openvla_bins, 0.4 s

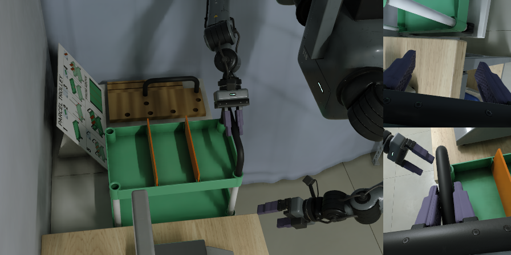R 125 12 1561, 9 100 -2, -98 9 -15, 23. L 237 265 1584, -75 24 62, 65 49 59, 94. Base. Camera 1519, 6 -67 -74

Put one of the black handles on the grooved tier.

127 133 133 128 128 128 1 128 128 128 128 128 128 255 128 128 128
